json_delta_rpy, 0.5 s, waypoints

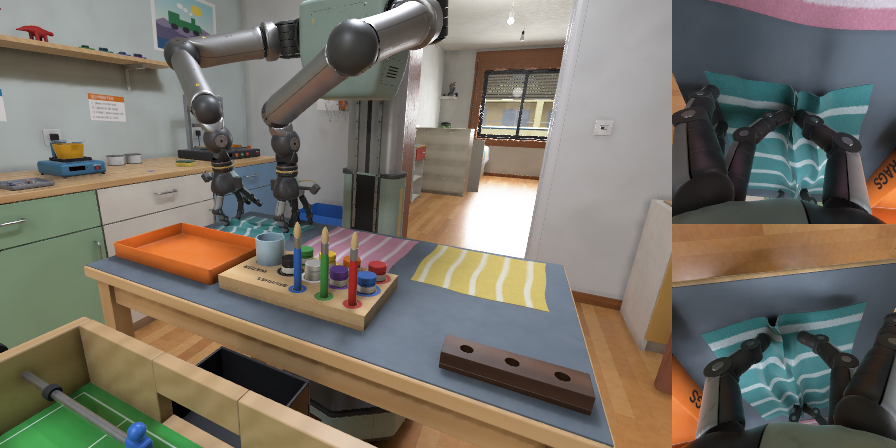R 389 -187 24, -15 -2 -99, -98 -15 15, 30, tips 0 -25 145, 23 103 129, 0 23 147, -23 102 129. L 326 -12 19, -4 0 -100, 98 17 -4, 0, tips 0 20 144, 23 -78 145, 0 2 144, -23 -77 145. Base. Camera 1027 662 318, -77 -56 -29, -59 80 2

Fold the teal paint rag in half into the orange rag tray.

{"right": {"position": {"x": 0.1, "y": -0.2, "z": -4.4}, "thumb": {"thumb_x": 0.0, "thumb_y": -0.7, "thumb_z": 0.5}, "index": {"index_x": 0.0, "index_y": -0.6, "index_z": 0.7}, "middle": {"middle_x": 0.0, "middle_y": 0.8, "middle_z": 0.1}, "ring": {"ring_x": 0.0, "ring_y": 0.4, "ring_z": -0.2}}, "left": {"position": {"x": -0.3, "y": -0.8, "z": 0.0}, "rotation": {"roll": -0.3, "pitch": 0.2, "yaw": 0.0}, "thumb": {"thumb_x": 0.0, "thumb_y": -13.1, "thumb_z": -5.0}, "index": {"index_x": 0.0, "index_y": -0.5, "index_z": -0.2}, "middle": {"middle_x": 0.0, "middle_y": 17.2, "middle_z": -10.9}, "ring": {"ring_x": 0.0, "ring_y": -0.7, "ring_z": -0.2}}, "base": {"forward": 0.1, "left": 0.4, "turn_left": 0.0}}
